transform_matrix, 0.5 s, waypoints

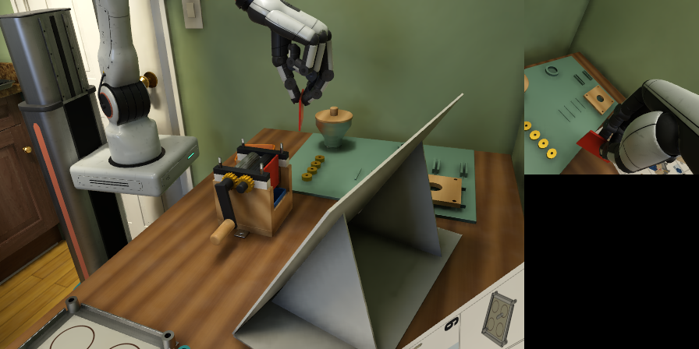R 617 -203 236, 2 0 -100, 99 11 2, 0, tips 21 56 177, 33 76 178, 9 76 178, -15 61 79, -31 59 72. Base. Camera 763 -973 463, -26 85 -46, 96 27 -6
matrix: -0.106 0.994 0.018 0.617 0.994 0.106 0.004 -0.203 0.002 0.019 -1.000 0.236; gripper: 0.000; thumb: 0.021 0.056 0.177; index: 0.033 0.076 0.178; middle: 0.009 0.076 0.178; ring: -0.015 0.061 0.079; little: -0.031 0.059 0.072
base: 0.000 0.000 0.000

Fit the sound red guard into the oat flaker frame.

matrix: -0.248 0.969 0.003 0.488 0.969 0.248 0.005 -0.298 0.004 0.004 -1.000 0.222; thumb: 0.022 0.069 0.172; index: 0.032 0.068 0.176; middle: 0.008 0.069 0.175
